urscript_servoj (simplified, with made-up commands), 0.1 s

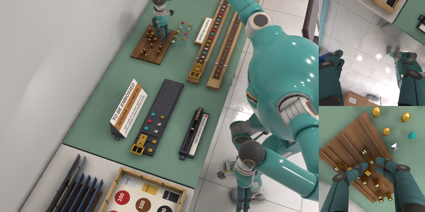R joints 112 97 -97 89 106 -76 -110, 497 -479 46, -4 3 -100, -54 84 4, 17, tips 0 -18 146, 12 16 147, -12 16 147. L joints -22 95 79 109 -72 115 -66, 330 480 234, 0 0 -100, 0 -100 0, 126, tips 0 75 145, 12 -74 147, -12 -74 147. Torso joints 368. Base. Camera 634 978 1394, -5 -60 -80, -100 9 0
right: servoj([1.9469, 1.6922, -1.6856, 1.5515, 1.8580, -1.3219, -1.9118])
right: rq_move(220)
right: set_thumb([0.000, -0.018, 0.146])
right: set_index([0.012, 0.016, 0.147])
right: set_middle([-0.012, 0.016, 0.147])
left: servoj([-0.3774, 1.6639, 1.3735, 1.8965, -1.2560, 2.0100, -1.1553])
left: rq_move(0)
left: set_thumb([0.000, 0.075, 0.145])
left: set_index([0.012, -0.074, 0.147])
left: set_middle([-0.012, -0.074, 0.147])
set_torso([0.368])
set_base([0.000, 0.000, 0.0000])

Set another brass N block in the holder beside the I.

right: servoj([1.9342, 1.6882, -1.6876, 1.5520, 1.8556, -1.3058, -1.9114])
right: rq_move(219)
right: set_index([0.012, 0.017, 0.147])
right: set_middle([-0.012, 0.016, 0.146])
set_base([0.000, 0.000, 0.0001])
